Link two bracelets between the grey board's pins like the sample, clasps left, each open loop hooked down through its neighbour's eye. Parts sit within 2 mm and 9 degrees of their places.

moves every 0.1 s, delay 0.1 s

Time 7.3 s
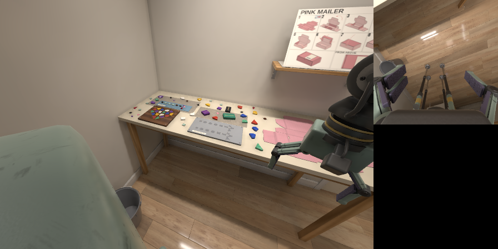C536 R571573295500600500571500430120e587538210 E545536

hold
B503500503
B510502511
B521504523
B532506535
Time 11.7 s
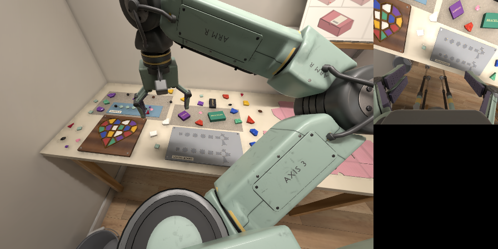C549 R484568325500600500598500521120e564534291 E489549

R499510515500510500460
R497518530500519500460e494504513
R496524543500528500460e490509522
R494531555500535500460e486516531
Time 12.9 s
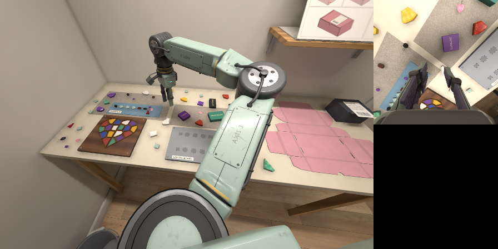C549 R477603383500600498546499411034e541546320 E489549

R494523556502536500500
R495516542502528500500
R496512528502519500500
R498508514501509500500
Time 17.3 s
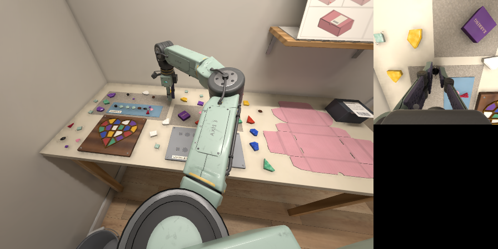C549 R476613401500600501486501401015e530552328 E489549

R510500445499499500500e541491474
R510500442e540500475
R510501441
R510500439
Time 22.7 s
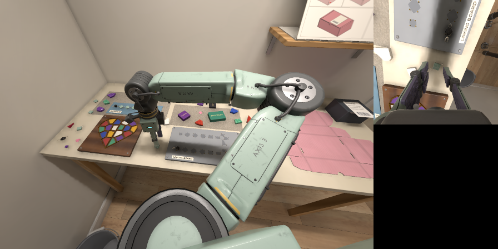C549 R465612329500600500513500401034e557546308 E489549

R435500516500481501500
R435500516500482501500
R436500516501482501500
R435500516501481501500
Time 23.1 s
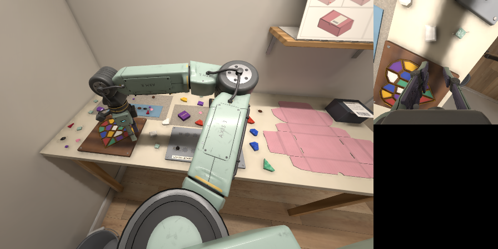C549 R438612336500600499539499408034e532547325 E489549

R435500516501481500500
R436500516501482500500
R437500516501482501500
R436501517501481501500
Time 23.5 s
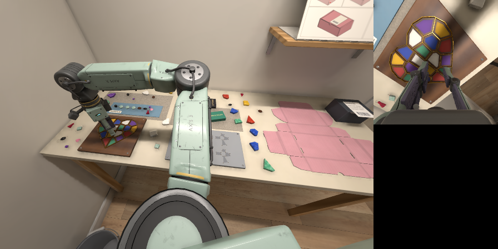C549 R411612342501600500562499421034e504550333 E489549

R436501517501481501500
R436501517501481501500
R436501517501482501500
R442503515501483500500
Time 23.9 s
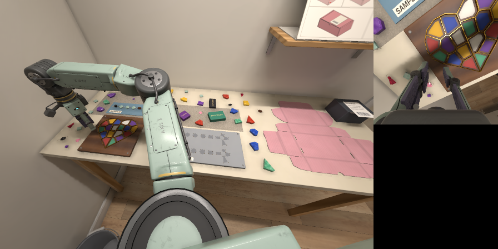C549 R385612348500600499581499441034e477555332 E489549

R449506514501485501500
R465509511501490501500
R479510507501494501500
R491509505
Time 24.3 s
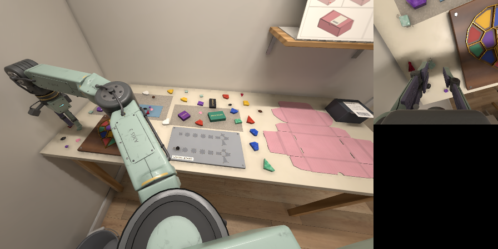C549 R366615352501600499590499457034e452560323 E489549

R497507503
hold
hold
hold
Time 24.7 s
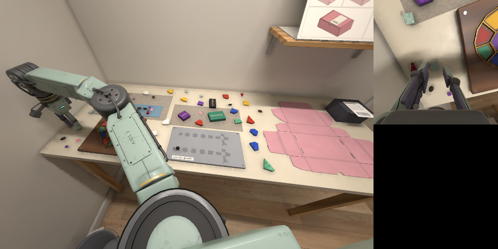C549 R365617353500600500591500458034e449562321 E489549

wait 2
R500503501
R500505501
R500508501
R500509500
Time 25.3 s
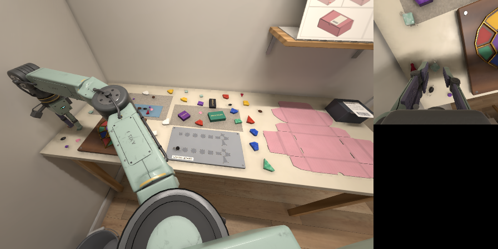C549 R365618353500600500591500458034e449563322 E489549

R500510500
R500510500
R501507500
R501504500
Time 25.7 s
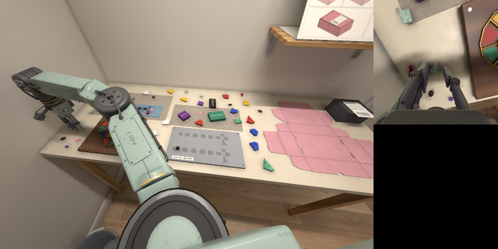C549 R364622353500600500591500458034e450564322 E489549

hold
hold
hold
R500500500500500500485
hold
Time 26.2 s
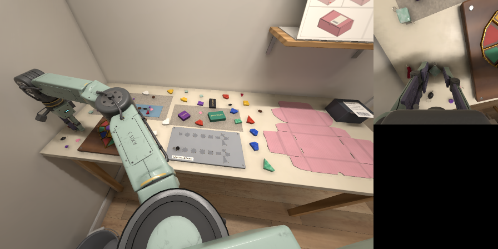C549 R365623353500600500591500458034e450565322 E489549

hold
hold
hold
hold
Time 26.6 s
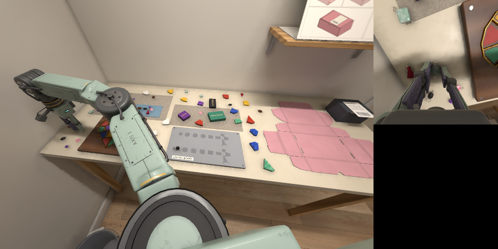C549 R365623353500600500591500458023e450565322 E489549

R500497500
R500493500
R500488500
R501483500
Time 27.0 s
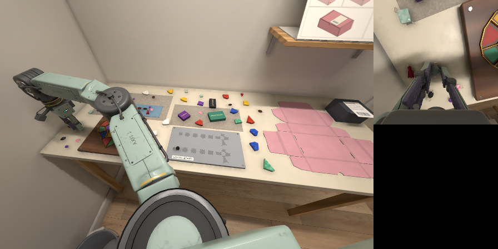C549 R365621353500600500591500458022e450564322 E489549

R508481498500502500500
R518481496500505500500
R531485493500508500500
R545492489499512499500
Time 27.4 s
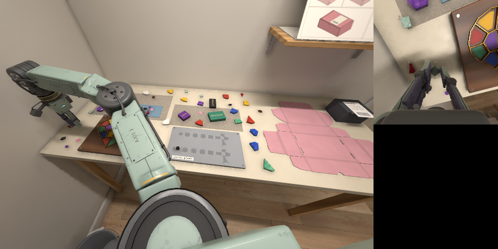C549 R368614352500600501589501455022e454560324 E489549

R556497487499515499500
R561500486499516500500
R563500485499517500500
R563501484499517499500
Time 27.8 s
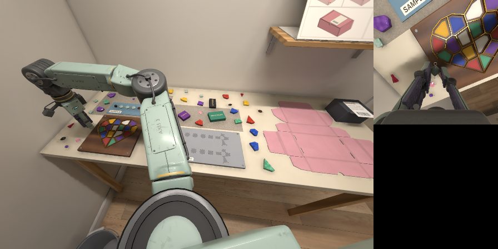C549 R389612348499600501579501439022e478555332 E489549

R562500485498517499500
R563500485498517499500
R563500485499517500500
R564501484499517499500
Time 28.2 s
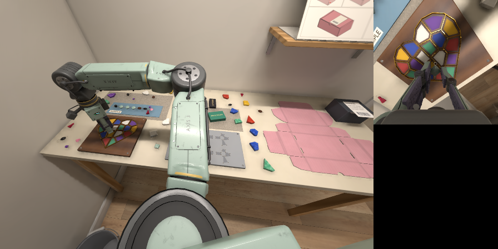C549 R415612342500600501562501422022e505551333 E489549

R562500485499516499500
R563500485499517499500
R563500485499517500500
R561500485499517500500
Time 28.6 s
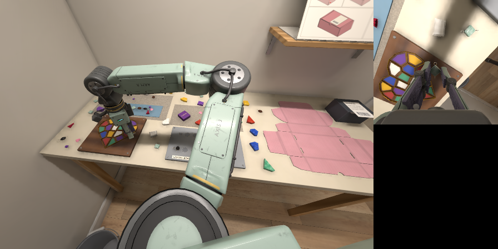C549 R441612336500600501542501409022e531548326 E489549

R562500486499517499500
R563500485499517499500
R562500485499516499500
R563501486500516500500
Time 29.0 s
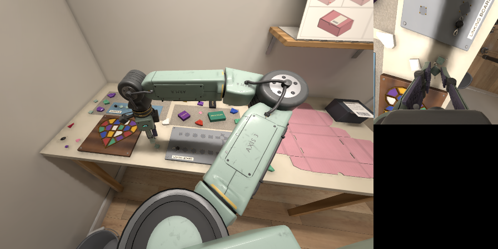C549 R467612330500600500519500402022e555547310 E489549

R559502487500516500500
R553505487499515500500
R542508490499512499500
R529511494500507499500
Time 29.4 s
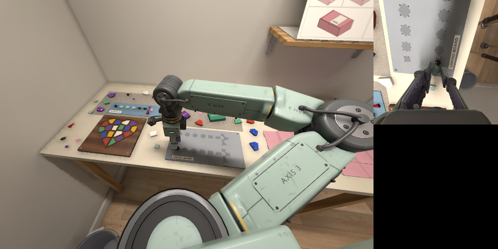C549 R491613324499600500497500400022e574549288 E489549

R515510497500504499500
R506508499
R501505500
hold
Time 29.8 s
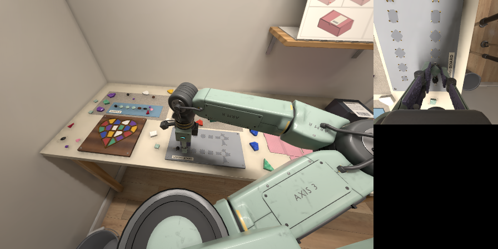C549 R499617322500600500489500401022e579552280 E489549

hold
hold
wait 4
R500501500500498500500
R500502500500497500500
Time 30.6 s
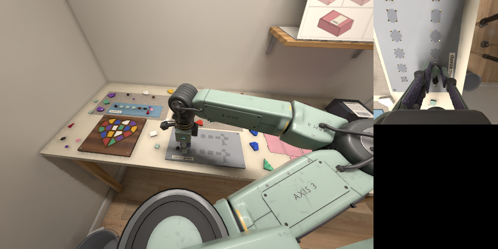C549 R499617323500600500489500401022e578552280 E489549

R500503500500497500500
R500504500
R500504500
R500503500
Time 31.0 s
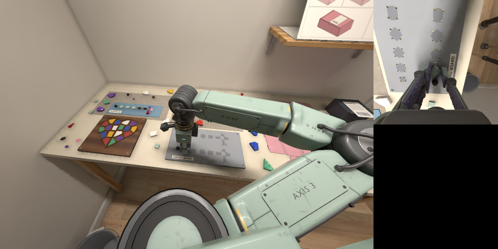C549 R499619323500600500493500400022e579553280 E489549

R500502500
hold
hold
hold
R500500500500500501510
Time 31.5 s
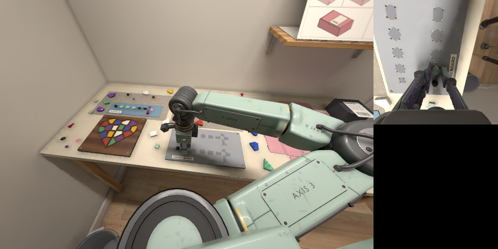C549 R499620323500600500493500400022e579553280 E489549

R500500500500500500509
hold
hold
R500498500
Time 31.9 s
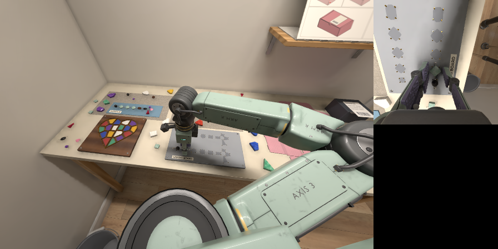C549 R499620323500600500493500400032e579553280 E489549

R500494500
R500490500
R500486500
R500485500
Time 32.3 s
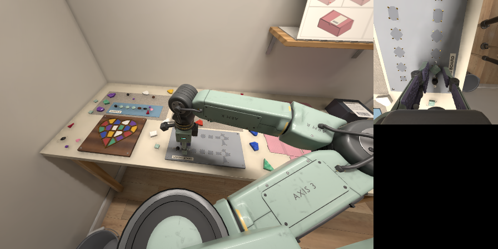C549 R499617323500600500493500400032e579552280 E489549

R501488500
R500492500
hold
hold
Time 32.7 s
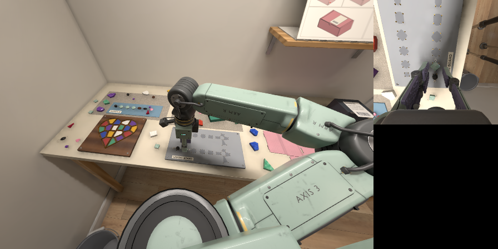C549 R499612322500600500493500400032e578550279 E489549

hold
B503499502
B514498510
B529495520
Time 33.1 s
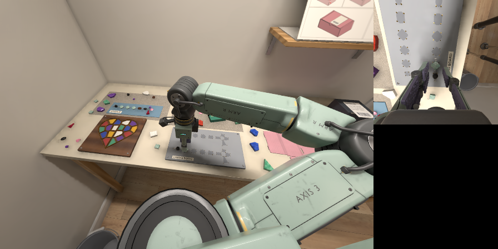C549 R499612323500600500493500400032e578550279 E489548

B544493530
B554492536
B560492541
B559492540
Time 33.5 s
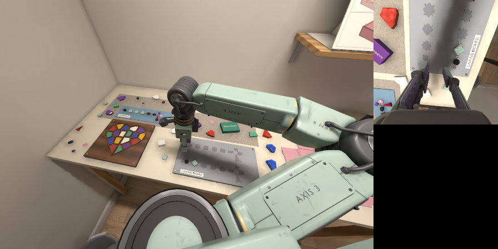C549 R499612323500600500493500400032e579550275 E489548

B554492537
B544493530
B529495521
B514498510
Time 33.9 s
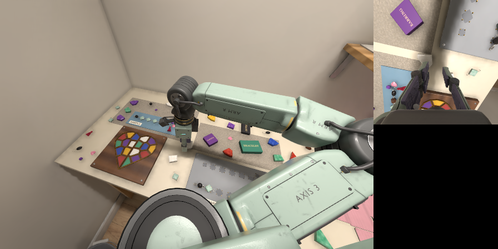C549 R499612322500600500493500400032e579550277 E489549

R501499498500500501500
hold
hold
hold
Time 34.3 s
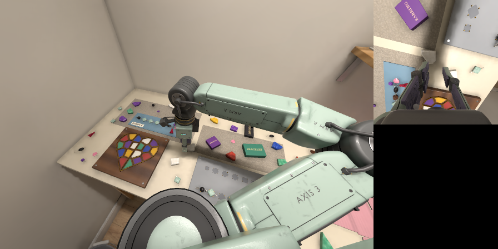C549 R499612322499600500493500400032e578551279 E489549

hold
hold
R495500504500497500511
R488500509500494500500
R477500517500489500500
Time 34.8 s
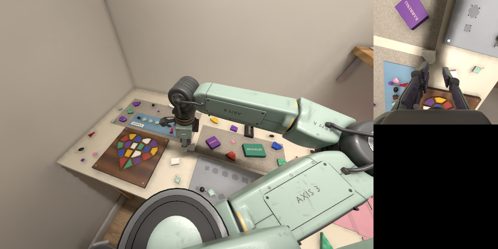C549 R498612323499600500494500400032e578551280 E489549

R468500524500484500500
R457500532500478500500
R452500536501475500500
R450500537501474500500
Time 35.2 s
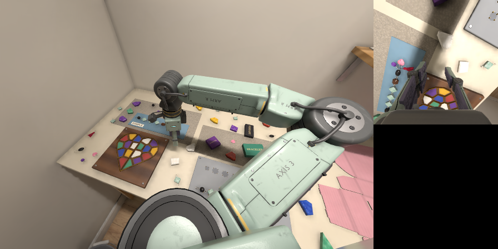C549 R486612332500600499516499401043e569551297 E489549

R449499537501474500500
R449499538501474501500
R450500537501474501500
R449500539501473501500
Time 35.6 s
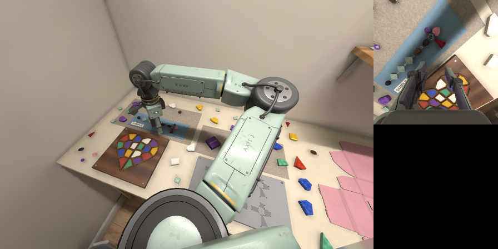C549 R465612347500600499551499414043e550553317 E489549

R448500538501474500500
R449500538501474500500
R450499538501474501500
R449499539501474501500
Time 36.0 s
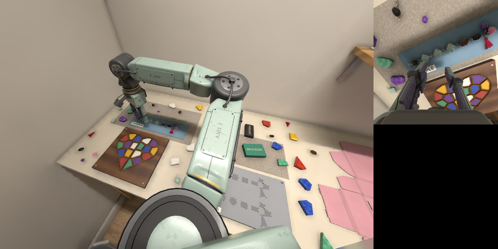C549 R443612362500600499579499439043e527556330 E489549

R450500538501474501500
R450500538501474501500
R451501538502475501500
R455503534502477500500
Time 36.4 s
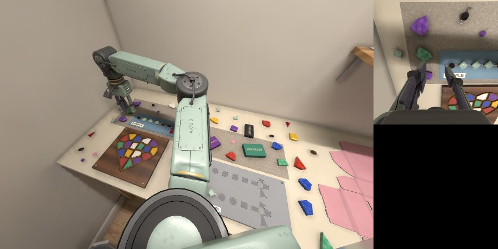C549 R422612378500600498596500473043e501559336 E489549

R460506530502479500500
R471508522502485501500
R483510515502491501500
R493509508501496500500
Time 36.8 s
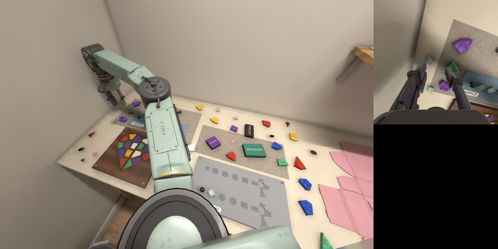C549 R405614389500600499600500501043e475563333 E489549

R497506503
R500503501
R501501501501500501500
hold
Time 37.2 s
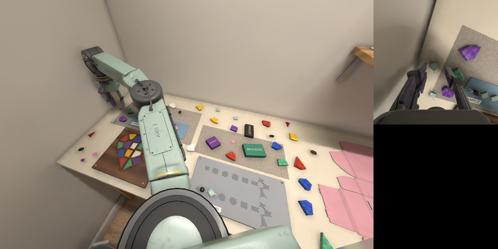C549 R403617391500600499600500505043e471564332 E489549

hold
hold
R500502500500499500500
R500504500
R500508501500499499500
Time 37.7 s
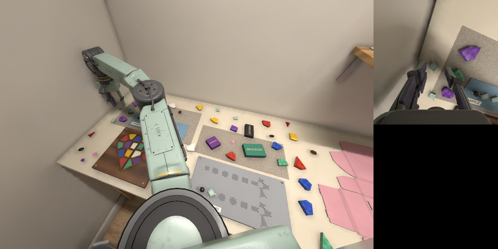C549 R403617391499600500600501505043e472564333 E489549

R500510501
R499511500
R500509500
R500506500
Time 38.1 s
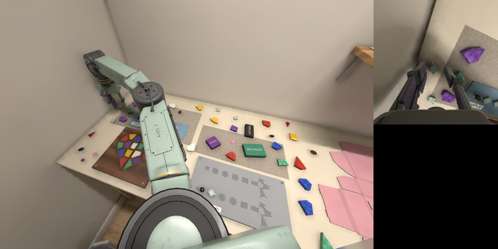C549 R403621392500600500600500506043e472566333 E489549

R500503500
hold
hold
R500500500
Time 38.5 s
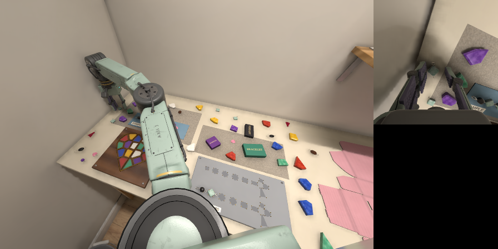C549 R403622392500600500600500506043e472567333 E489549

hold
R500500500500499500477
hold
hold
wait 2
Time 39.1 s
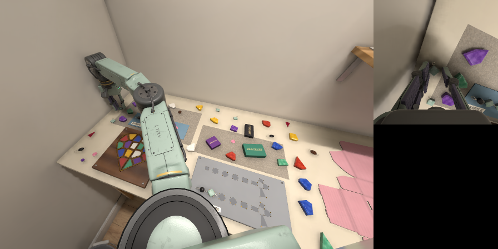C549 R403622392500600500600500507026e472567333 E489549

hold
hold
R500500500500500500496
hold
hold
